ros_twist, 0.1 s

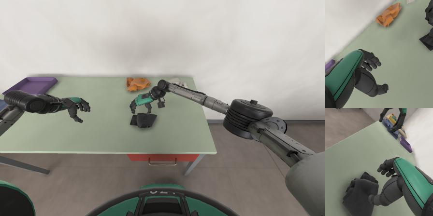R 501 123 900, 0 19 -98, -3 98 19, 67, tips 15 6 124, 21 88 125, 4 88 126, -13 88 121, -27 86 110. L 428 385 968, -1 0 -100, -100 0 1, 52, tips 15 -13 124, 21 -80 125, 4 -81 125, -13 -81 121, -28 -83 110. Base. Head 0 46. Camera 100 0 1389, 66 0 -75, 0 -100 0

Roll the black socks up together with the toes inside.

right_twist: {linear: {x: 0.017, y: -0.093, z: 0.015}, angular: {x: 0.17, y: 0.02, z: -0.15}}
right_gripper: {position: 0.067}
right_thumb: {thumb_x: 0.000, thumb_y: 0.000, thumb_z: 0.000}
right_index: {index_x: 0.000, index_y: 0.000, index_z: 0.000}
right_middle: {middle_x: 0.000, middle_y: 0.000, middle_z: 0.000}
right_ring: {ring_x: 0.000, ring_y: 0.000, ring_z: 0.000}
right_little: {little_x: 0.000, little_y: 0.000, little_z: 0.000}
left_twist: {linear: {x: 0.000, y: 0.000, z: 0.000}, angular: {x: 0.00, y: 0.00, z: 0.00}}
left_gripper: {position: 0.052}
left_thumb: {thumb_x: 0.000, thumb_y: 0.000, thumb_z: 0.000}
left_index: {index_x: 0.000, index_y: 0.000, index_z: 0.000}
left_middle: {middle_x: 0.000, middle_y: 0.000, middle_z: 0.000}
left_ring: {ring_x: 0.000, ring_y: 0.000, ring_z: 0.000}
left_little: {little_x: 0.000, little_y: 0.000, little_z: 0.000}
cmd_vel: {linear: {x: 0.000, y: 0.000}, angular: {z: 0.00}}
head: {pan: 0.00, tilt: 0.00}
